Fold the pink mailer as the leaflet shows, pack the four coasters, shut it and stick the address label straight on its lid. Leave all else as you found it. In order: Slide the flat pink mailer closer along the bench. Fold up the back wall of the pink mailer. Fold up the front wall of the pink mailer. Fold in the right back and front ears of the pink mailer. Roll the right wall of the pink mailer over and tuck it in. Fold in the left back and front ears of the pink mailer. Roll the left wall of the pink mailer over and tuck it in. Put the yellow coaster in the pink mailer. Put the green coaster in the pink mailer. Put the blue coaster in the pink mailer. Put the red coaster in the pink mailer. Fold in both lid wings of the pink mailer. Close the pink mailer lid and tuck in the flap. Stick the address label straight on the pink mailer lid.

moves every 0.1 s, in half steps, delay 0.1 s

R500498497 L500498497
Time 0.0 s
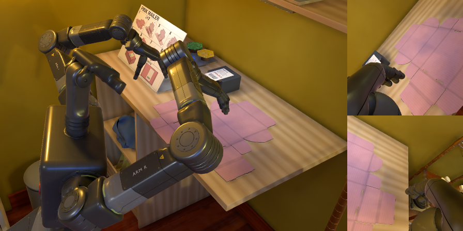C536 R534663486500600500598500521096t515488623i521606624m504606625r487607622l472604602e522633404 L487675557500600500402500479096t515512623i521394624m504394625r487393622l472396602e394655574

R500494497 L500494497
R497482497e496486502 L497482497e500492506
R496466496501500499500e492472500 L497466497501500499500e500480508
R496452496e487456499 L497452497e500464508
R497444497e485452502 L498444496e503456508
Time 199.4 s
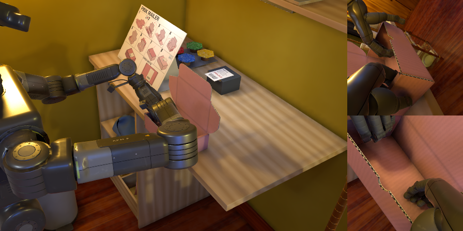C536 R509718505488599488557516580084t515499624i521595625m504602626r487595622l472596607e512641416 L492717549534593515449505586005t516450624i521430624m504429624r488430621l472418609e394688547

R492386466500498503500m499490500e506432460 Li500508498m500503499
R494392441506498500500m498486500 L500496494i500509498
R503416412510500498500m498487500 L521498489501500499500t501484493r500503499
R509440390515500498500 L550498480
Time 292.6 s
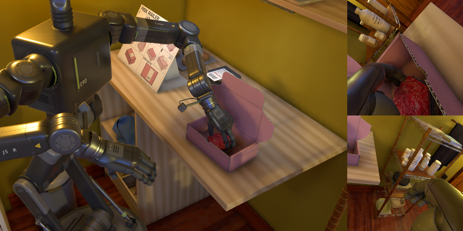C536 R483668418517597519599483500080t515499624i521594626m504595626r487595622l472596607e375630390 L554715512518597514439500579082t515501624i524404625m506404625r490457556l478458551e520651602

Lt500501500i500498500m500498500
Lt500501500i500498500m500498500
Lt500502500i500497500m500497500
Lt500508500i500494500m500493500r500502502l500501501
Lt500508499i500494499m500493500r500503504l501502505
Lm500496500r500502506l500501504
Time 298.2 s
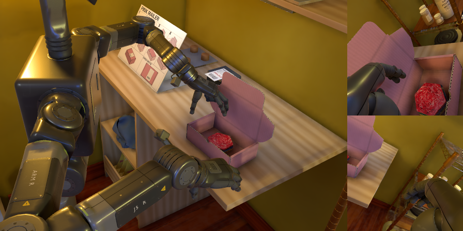C536 R535668410506597525586483547080t515499624i521594626m504595626r487595622l472596607e450630334 L540687518514599498402514516096t515512623i524395624m506395625r490460566l479461559e477644595

B501460581
B501460580
B501462576
B501465569
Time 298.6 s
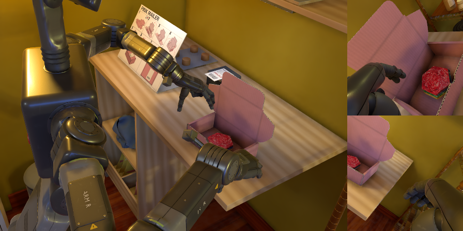C536 R549668418500597526573483566080t515499624i521594626m504595626r487595622l472596607e484630325 L528686524514599501401514493096t515512623i524395624m506395625r490460566l479461559e449644585

B500470560
B500475550
B500480541
B500486529
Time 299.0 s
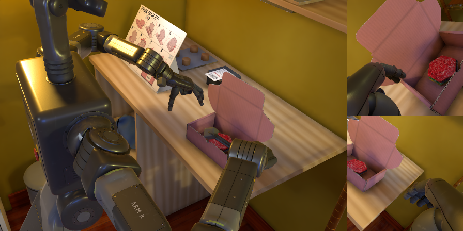C536 R558668425495597525561483577080t515499624i521594626m504595626r487595622l472596607e511630323 L520686527514599503404514477096t515512623i524395624m506395625r490460566l479461559e430644573

B500493516
hold
hold
hold
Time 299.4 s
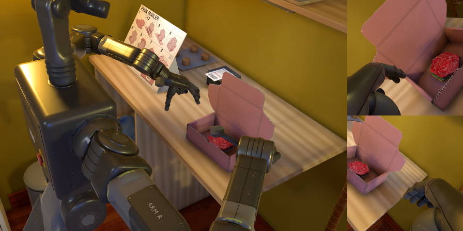C536 R560668428494597525558483580080t515499624i521594626m504595626r487595622l472596607e519630324 L518687528514599504405514473096t515512623i524395624m506395625r490460566l479461559e424644569

hold
hold
hold
hold
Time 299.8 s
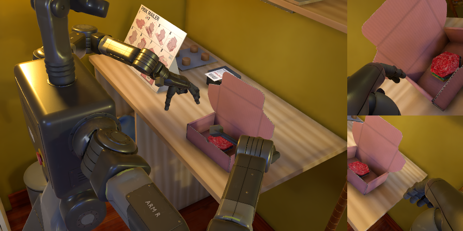C536 R560668428494597525558483579080t515499624i521594626m504595626r487595622l472596607e519630324 L518687528514599504405514473096t515512623i524395624m506395625r490460566l479461559e425644569

hold
hold
hold
R527514532509504511500t500506500i500496499m500495499r500495500l500497501 L497496527487494494500t500490501i500510501m500505500
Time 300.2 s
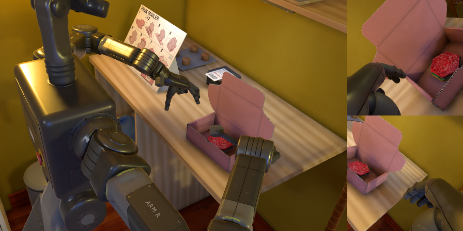C536 R560668428494597525558483579080t515499624i521594626m504595626r487595622l472596607e519630324 L518687528514599504405514473096t515512623i524395624m506395625r490460566l479461559e425644569

R556530563518510522500t500512500i500491499m500489499r500490500l501492503 L496496553471488488500t500484501i500515501m500511500
R576542589523514531500t500512500i500489500m500488500r500489500l501491502 L494496575462484482500t500485501i500514501m500512500
R576542592523514531500t500512500i500487500m500488500r500489500l500488501 L496496577462486482500t500487500i500512500m500512500
R576542592524514530500t499500500i500497500m500496500r500494500l500493500 L494494575462486482500t500487500i500512500m500512500
